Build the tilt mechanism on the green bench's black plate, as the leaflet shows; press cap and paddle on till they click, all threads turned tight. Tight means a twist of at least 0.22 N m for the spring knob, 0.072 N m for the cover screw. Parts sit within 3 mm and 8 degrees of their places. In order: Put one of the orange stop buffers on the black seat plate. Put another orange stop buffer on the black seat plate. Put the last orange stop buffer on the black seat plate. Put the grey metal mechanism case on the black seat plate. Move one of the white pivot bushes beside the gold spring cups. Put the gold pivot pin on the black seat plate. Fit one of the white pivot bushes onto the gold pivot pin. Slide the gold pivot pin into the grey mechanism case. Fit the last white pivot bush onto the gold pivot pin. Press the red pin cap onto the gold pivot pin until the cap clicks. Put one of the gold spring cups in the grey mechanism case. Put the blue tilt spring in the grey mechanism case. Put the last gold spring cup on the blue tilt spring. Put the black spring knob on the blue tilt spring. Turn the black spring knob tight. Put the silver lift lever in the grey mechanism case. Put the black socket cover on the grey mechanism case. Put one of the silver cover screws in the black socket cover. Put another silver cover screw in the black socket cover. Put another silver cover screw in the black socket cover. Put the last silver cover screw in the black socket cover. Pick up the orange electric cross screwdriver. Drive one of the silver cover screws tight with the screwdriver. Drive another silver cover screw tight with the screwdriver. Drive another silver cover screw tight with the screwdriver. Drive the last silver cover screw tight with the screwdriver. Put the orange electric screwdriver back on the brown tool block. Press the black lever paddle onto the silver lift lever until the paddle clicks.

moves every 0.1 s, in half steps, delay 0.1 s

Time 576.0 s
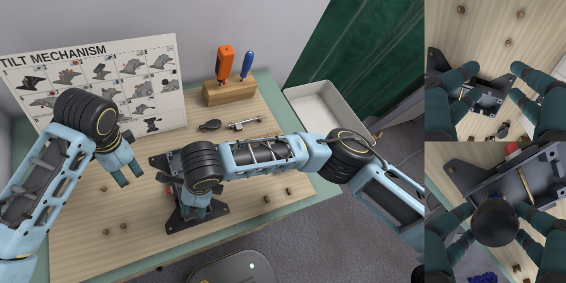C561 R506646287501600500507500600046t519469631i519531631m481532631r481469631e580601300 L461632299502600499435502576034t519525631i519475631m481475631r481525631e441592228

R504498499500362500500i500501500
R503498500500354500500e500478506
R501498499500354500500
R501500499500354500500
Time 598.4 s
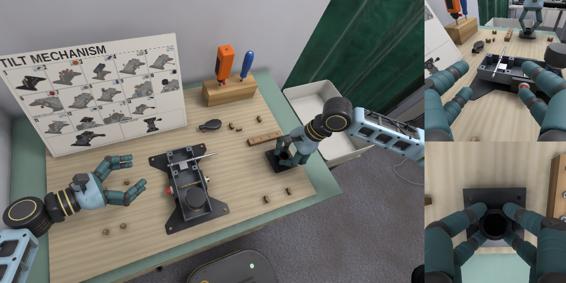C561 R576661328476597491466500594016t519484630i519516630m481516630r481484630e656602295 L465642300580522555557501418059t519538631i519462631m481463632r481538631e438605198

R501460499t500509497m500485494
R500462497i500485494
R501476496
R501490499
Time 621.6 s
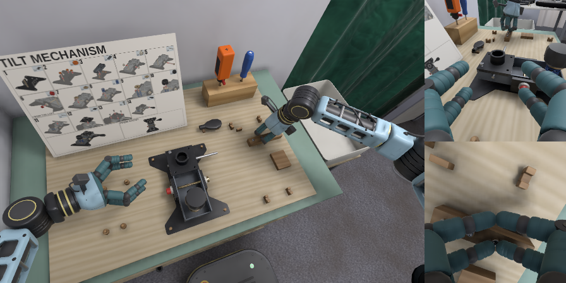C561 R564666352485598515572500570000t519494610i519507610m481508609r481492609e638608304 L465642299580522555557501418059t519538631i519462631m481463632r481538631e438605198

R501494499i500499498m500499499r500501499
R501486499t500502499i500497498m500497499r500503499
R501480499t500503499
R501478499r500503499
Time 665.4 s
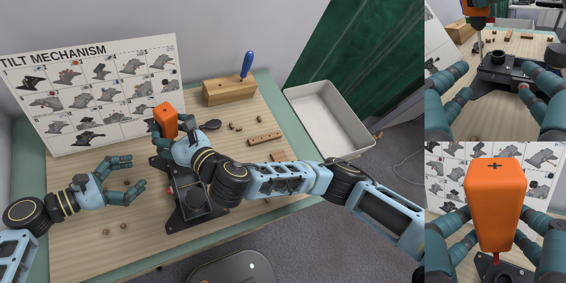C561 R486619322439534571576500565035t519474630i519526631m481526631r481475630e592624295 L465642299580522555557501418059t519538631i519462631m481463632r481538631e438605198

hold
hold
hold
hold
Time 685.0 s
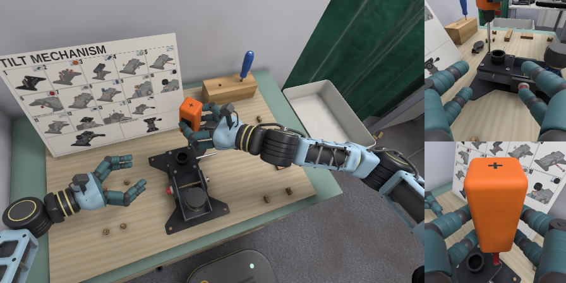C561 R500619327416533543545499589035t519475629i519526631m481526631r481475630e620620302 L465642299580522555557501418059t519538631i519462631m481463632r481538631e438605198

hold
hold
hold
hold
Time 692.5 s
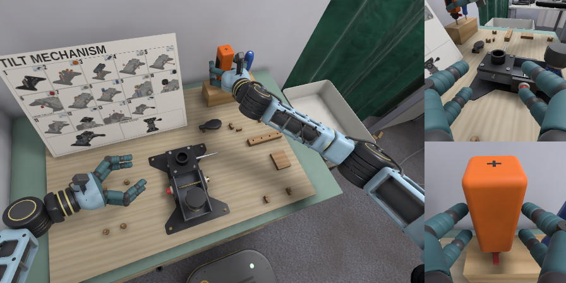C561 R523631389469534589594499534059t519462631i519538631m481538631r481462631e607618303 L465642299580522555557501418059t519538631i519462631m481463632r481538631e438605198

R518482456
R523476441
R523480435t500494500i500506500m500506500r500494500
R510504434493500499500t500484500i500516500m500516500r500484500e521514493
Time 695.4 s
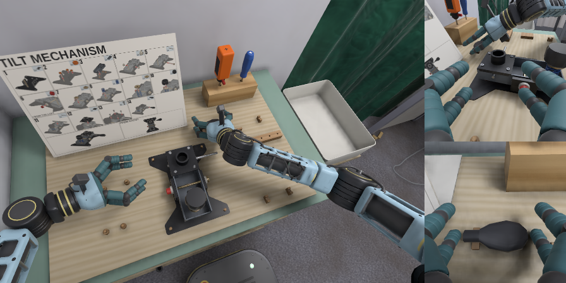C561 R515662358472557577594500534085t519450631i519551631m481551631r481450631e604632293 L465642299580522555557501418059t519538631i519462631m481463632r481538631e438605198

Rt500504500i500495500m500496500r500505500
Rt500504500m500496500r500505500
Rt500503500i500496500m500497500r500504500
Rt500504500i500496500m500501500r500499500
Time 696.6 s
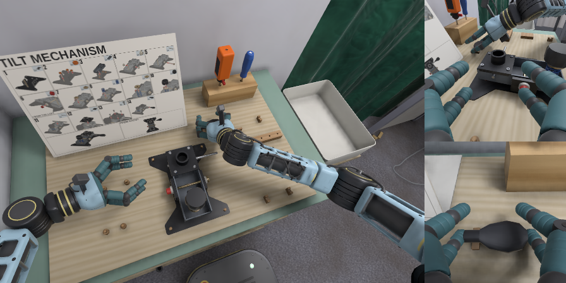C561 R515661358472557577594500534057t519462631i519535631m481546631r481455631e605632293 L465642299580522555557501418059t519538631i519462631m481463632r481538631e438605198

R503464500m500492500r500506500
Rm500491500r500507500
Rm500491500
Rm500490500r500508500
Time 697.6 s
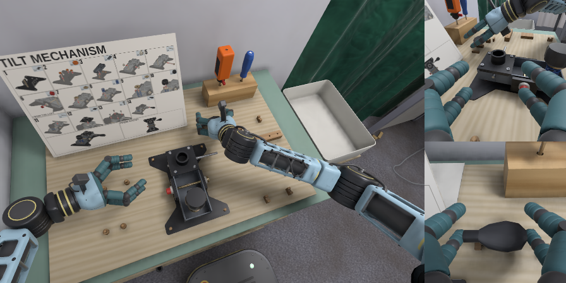C561 R517655355472557577594500534067t519459631i519541631m481545631r481455631e606632293 L465642300580522555557500418059t519538631i519462631m481463632r481538631e438605198

R551476404r500514500e552524485
R560472387m500485499e554538466
R564470377m500484499r500515500
R565468376r500516500
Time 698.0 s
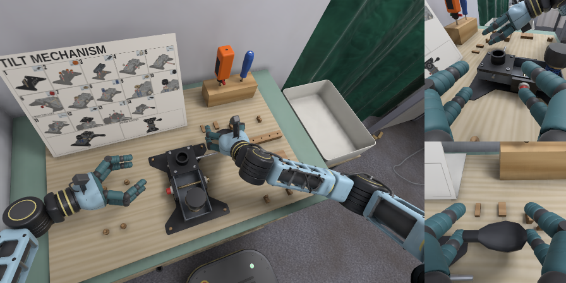C561 R526651337471557577594501535067t519459631i519541631m481545631r481455631e616638288 L465642299580522555557501418059t519538631i519462631m481463632r481538631e438605198

R567468374m500483499r500517500e541538448
R561488386500502497500e535544434
R551520404m500482499r500518499e534544424
R537546432m500481499r500519499e534532435
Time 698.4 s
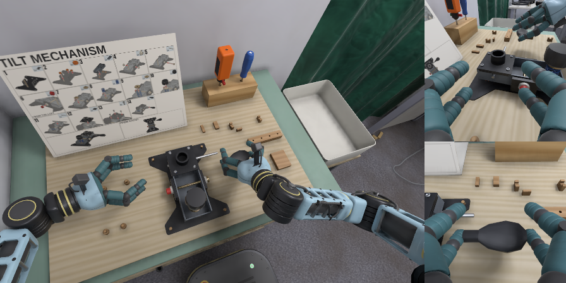C561 R537649317471557577594500535067t519459631i519541631m481545631r481455631e624645278 L465642299580522555557501418059t519538631i519462631m481463632r481538631e438605198

R521560462e530518456
R510558484m500480499r500520499
R504548496500500500500r500521499
R501538499m500479499
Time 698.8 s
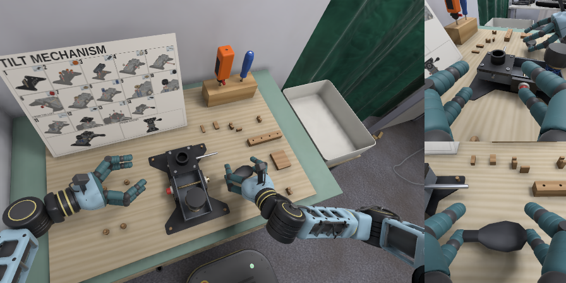C561 R539658313472557577594499534067t519459631i519541631m481545631r481455631e628647272 L465642299580522555557501418059t519538631i519462631m481463632r481538631e438605199

R503532500m500478498r500522498
R503524500r500522498e504508484
Rm500477498r500523498
Rm500476498r500523498
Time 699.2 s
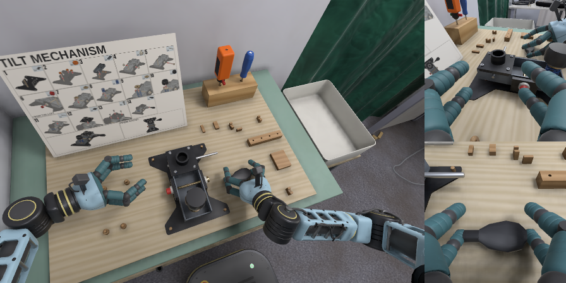C561 R539663313472557577594499534067t519459631i519541631m481545631r481455631e629648269 L465642299580522555557501418059t519538631i519462631m481463632r481538631e438605198

R503500497r500524498
Rm500475498
Rm500475497r500525497
Rm500474497
Rt500487500i500513500m500487501r500512501
Rm500489502r500510502
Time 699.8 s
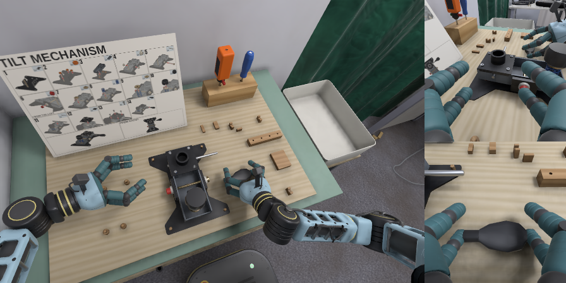C561 R539663313472557577594500534067t519458631i519542631m481545631r481456631e629648269 L465642299580522555557501418059t519538631i519462631m481463632r481538631e438605198

Rm500490502r500508502
Rm500491502r500506502
Rm500493502r500505502
Rm500494501r500503501
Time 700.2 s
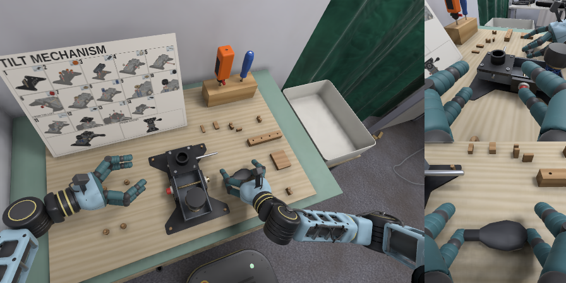C561 R539663313472557577594500534092t519446631i519554631m481547633r481455633e630648269 L465642299580522555557501418059t519538631i519462631m481463632r481538631e438605198

Rm500496501r500501501
Rm500497500r500499500
Rm500499500r500497500
Rm500500499r500495499
Rm500501499r500494499
Rm500502499r500493499
Rm500504499r500492498
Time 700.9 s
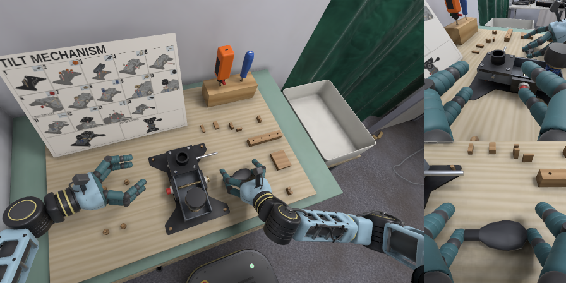C561 R539663313472557577594500534092t519446631i519554631m481548632r481453633e630648269 L465642299580522555557501418059t519538631i519462631m481463632r481538631e438605198

Rm500506499r500491498
Rr500492498
R501494499r500494498
R501470499r500498500
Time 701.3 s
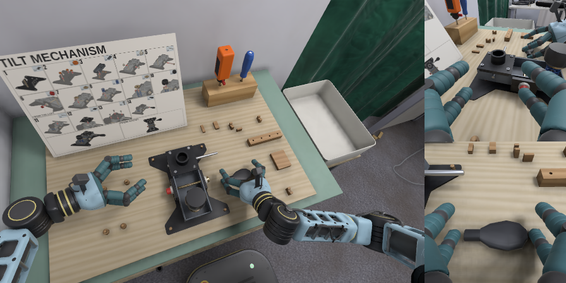C561 R539663313472557577594499534092t519446631i519554631m481553631r481444631e629648269 L465642299580522555557501418059t519538631i519462631m481463632r481538631e438605198

R503446500500498497500t500507500i500493500m500494500r500508501
R501432501497492489500t500511500i500489500m500489500r500514501
R504436501493484476500t500511500i500489500m500489500e469488537
R503460500484472459500t500511500i500489500m500489500r500511500e467480547
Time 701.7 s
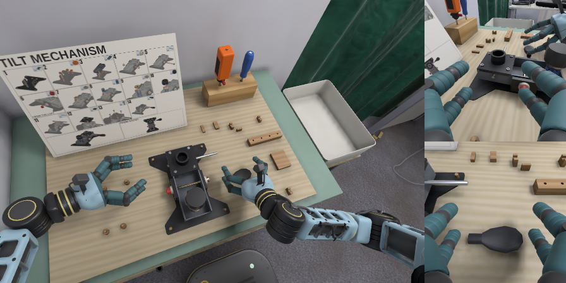C561 R539655313472559576593496537077t519454631i519547631m481547632r481452631e626647272 L465642299580522555557501418059t519538631i519462631m481463632r481538631e438605198

R506486500480462446500t500510500i500489500m500489500r500511500e470476552
R506502500476452442500t500504500i500495500m500496500r500509500
R507508501476448442500t500504500i500495500m500496500r500504500
R507508501473444445500t500502500i500498500
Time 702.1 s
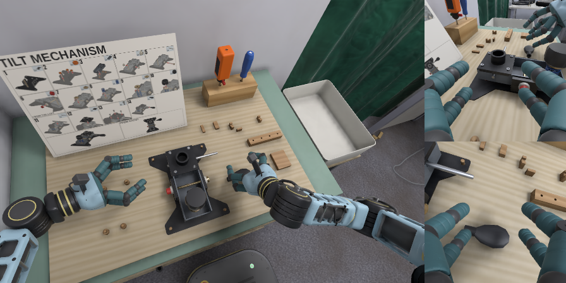C561 R540653313477575562576474559058t519463631i519537631m481537632r481463631e621643281 L465642299580522555557501418059t519538631i519462631m481463632r481538631e438605198

R507508501472442449500t500506499i500491499m500491499r500507499
R506508500469438452500t500501500i500499500m500499500r500501500
R507510501468436456500m500499500r500501500
R506510500466434460500m500502500e487454549
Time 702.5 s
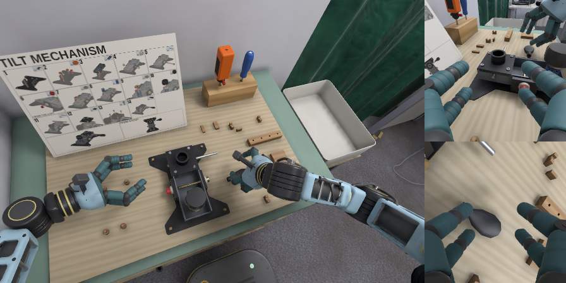C561 R541655313485590541540468586050t519467631i519533631m481533631r481466631e617638288 L465642299580522555557501418059t519538631i519462631m481463632r481538631e438605198

R506510500466432466500i500501500e497436562
R507510501465432470500e504422566
R508510503465432473500e503420562
R506508503466440480500e500426551
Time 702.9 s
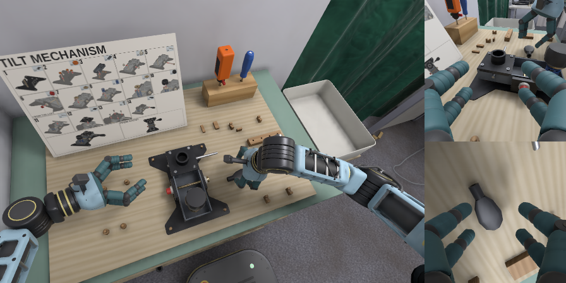C561 R541657312494598517495483598053t519466631i519534631m481535631r481465631e617626298 L465642299580522555557501418059t519538631i519462631m481463632r481538631e438605198

R506506503472450486500e499438538
R504504501482470493500
hold
hold
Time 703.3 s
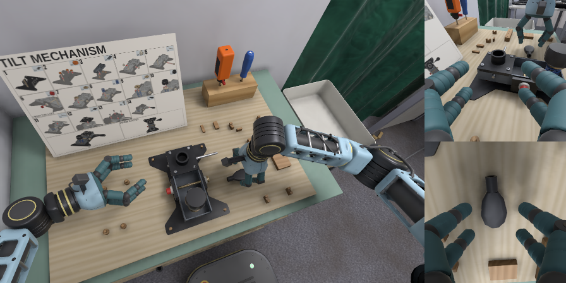C561 R542658313500600501468499595052t519466631i519534631m481535631r481465631e617618303 L465642299580522555557501418059t519538631i519462631m481463632r481538631e438605198

hold
hold
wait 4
R503518500499496501500
R504534499
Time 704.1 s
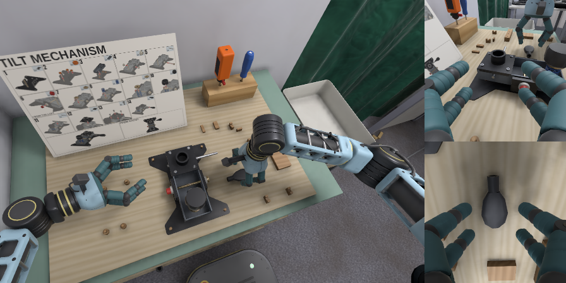C561 R542659313500600500467500594052t519466631i519534631m481535631r481465631e617619303 L465642299580522555557501418059t519538631i519462631m481463632r481538631e438605198

R506544500500496500500
R504538499500498500500
R504526499
hold
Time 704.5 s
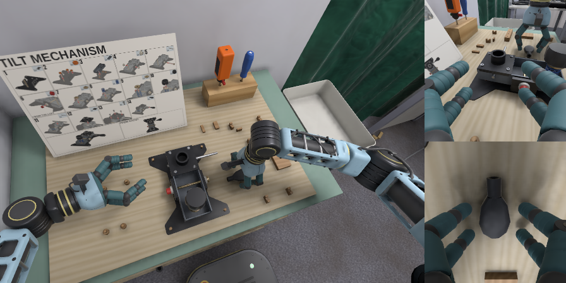C561 R543666313500600500465500594052t519466631i519534631m481535631r481465631e618621302 L465642299580522555557501418059t519538631i519462631m481463632r481538631e438605198

hold
hold
Rt500506500i500494500m500494500r500506500
Rt500512500i500488500m500488500r500512500
Rt500512500i500488500m500488500r500512500
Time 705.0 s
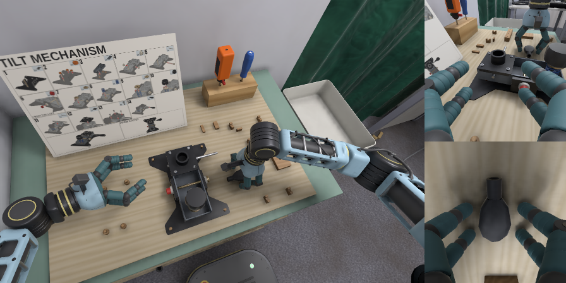C561 R543666313500600500465500594043t519471631i519530631m481530631r481470631e618621302 L465642299580522555557501418059t519538631i519462631m481463632r481538631e438605198

Rt500505500i500495500m500495500r500505500
Rt500506498i500492498m500492498r500508498
Rt500511497i500484495m500484495r500516495
Rt500516494i500476491m500476491r500524491
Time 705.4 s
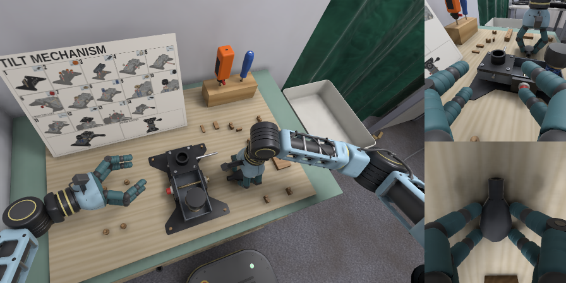C561 R543666313500600500465500594028t519479631i519523631m481523631r481478631e618621302 L465642299580522555557501418059t519538631i519462631m481463632r481538631e438605198

hold
R501496499
R501478499
R501460499t500513496i500477491
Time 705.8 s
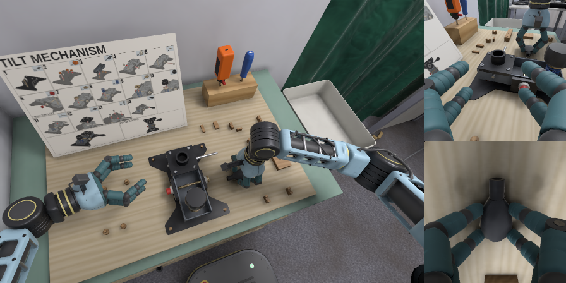C561 R543665313500600500465500594026t519480630i519522631m481522631r481479631e618621302 L465642299580522555557501418059t519538631i519462631m481463632r481538631e438605198

R501464499
hold
hold
hold
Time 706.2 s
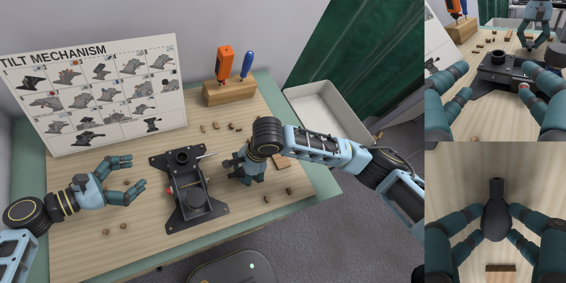C561 R543661313500600500465500594026t519480630i519522631m481522631r481479631e617619303 L465642299580522555557501418059t519538631i519462631m481463632r481538631e438605198

R503498500
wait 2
R501490530501500499500 L520516514497508503500t500499500i500502500m500502499r500498500e508528525
R499482564503498497500 L540534531497518506500t500495499i500508499m500508499r500492500e520556554
R493474600504498496500 L558556550496526507500t500499500i500502500m500501500r500498500e532574586
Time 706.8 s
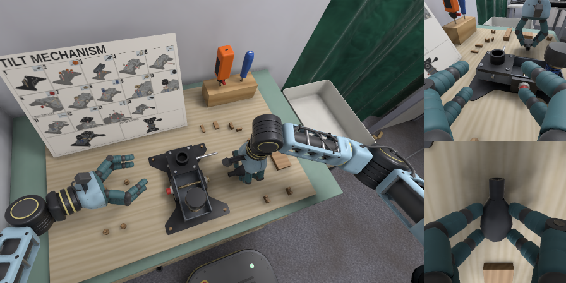C561 R542660317501600500465500594026t519480630i519522631m481522631r481479631e616618304 L468645301582524551553501415056t519536631i519464631m481465631r481536631e439609202

R489474613506498497500 L565566559496530507500t500495499i500507499m500507499r500493499e542568608
R474492582 L564562555497530506500t500500501i500501500m500501500r500499500
R463512537504500499500 L554548542497524506500t500496500i500506500m500506500r500494500
R469516506 L534528523497514503500t500500501i500499500m500498500r500501500
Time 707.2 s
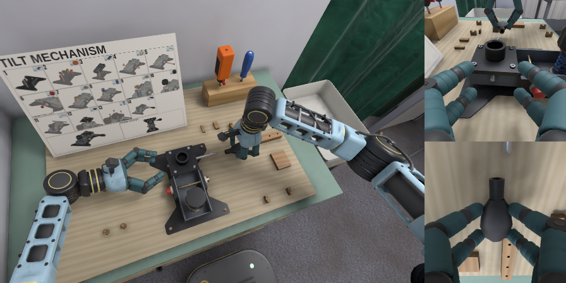C561 R538658332503600502464499593026t519480630i519522631m481522631r481479631e608613306 L478656311590527535537500407049t519533631i519469631m481469631r481532631e447619220

hold
L506502500t500501500m500497500r500503500
R501500499 L503498500501500501500
hold
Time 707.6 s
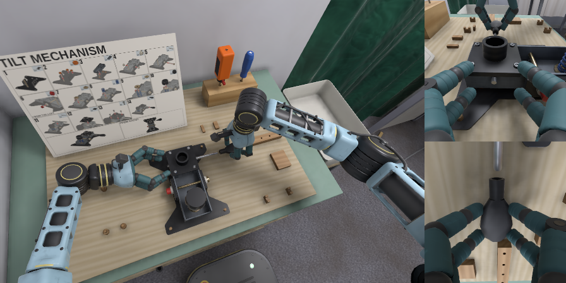C561 R536659332503600503464498593026t519480630i519522631m481522631r481479631e606613305 L480657312590528533534500406049t519533631i519468631m481467631r481533631e448620223

hold
R496500496506500503500 L506498500
R493502493510500504500 L510496501
R490502493510500504500 L514496503
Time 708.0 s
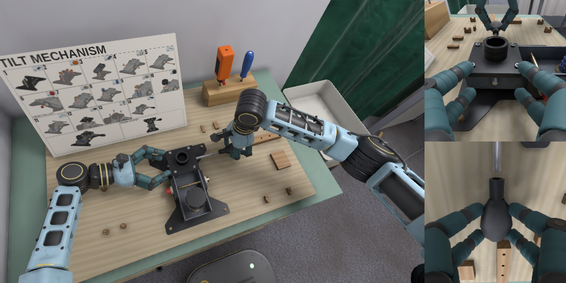C561 R535660332502600506464495593026t519480630i519522631m481522631r481479631e606613305 L480657313590528533534500406050t519533631i519467631m481467631r481533631e448620223

R490500493 L514498503
R489500494 L510498501
R487500493
R486498494
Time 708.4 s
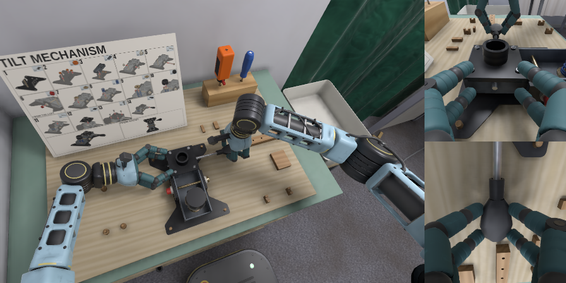C561 R533660331501600508464493593026t519480630i519522631m481522631r481479631e605614305 L482657313590528533534500406050t519533631i519467631m481467631r481533631e449620223

R487498493
R492498494
hold
hold
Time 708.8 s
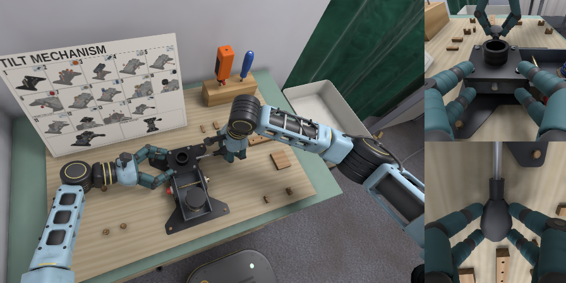C561 R530660330501600508464493593026t519480630i519522631m481522631r481479631e603614304 L482657313590528533534500406050t519533631i519467631m481467631r481533631e448620223

hold
Rt500509497i500482494m500483494r500516495
Rt500503499i500494498m500494498r500505498
Rt500499500i500501500m500501500r500499500
Rt500497500i500503500m500503500r500497500
Rt500495500i500505500m500505500r500496500
Rt500491500i500508500m500509500r500491500
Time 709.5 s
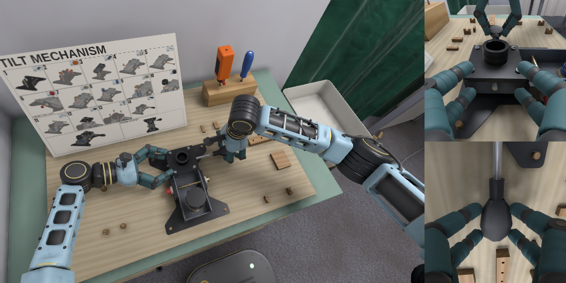C561 R530660330501600508464493593033t519477630i519525631m481525631r481476631e603614304 L482657313590528533534500406050t519533631i519467631m481467631r481533631e448620223

Ri500506500m500506500r500493500
hold
hold
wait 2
R507504504487500504500
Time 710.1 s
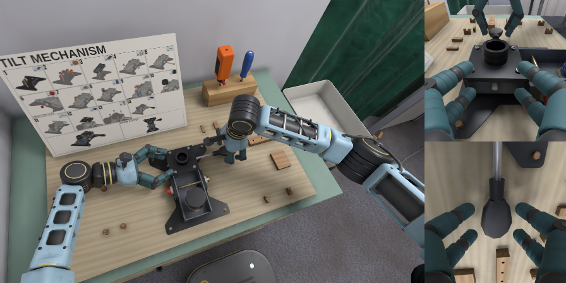C561 R530660330501600508464493593045t519469630i519531631m481531631r481469631e603614304 L482657313590528533534500406050t519533631i519467631m481467631r481533631e448620223

R514508509476500510500
R517510511469498514500
R518510510470498513500
R513508507480500508500
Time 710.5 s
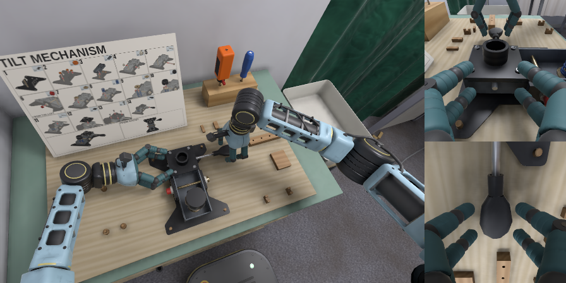C561 R532661331496600494464504593046t519469630i519531631m481531631r481469631e605615304 L482657313590528533534500406050t519533631i519467631m481467631r481533631e448620223

R507504501490500504500
R503500500
Rt500505500i500494500m500494500r500505500
Rt500511500i500488500m500488500r500511500
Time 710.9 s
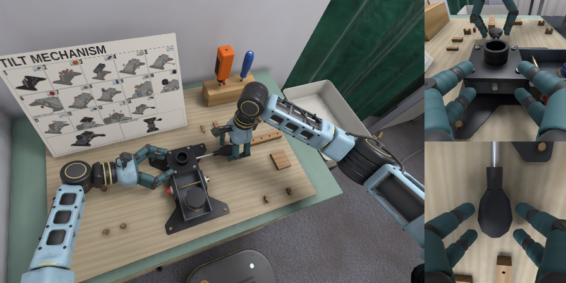C561 R533662332493599487464509593045t519469630i519531631m481531631r481469631e605615304 L482657313590528533534500406050t519533631i519467631m481467631r481533631e448620223

Rt500511500i500488500m500488500r500511500
Rt500508501m500488500r500511500
Rt500502499i500495498m500498499r500502499
Rt500507497i500485495m500492496r500508497
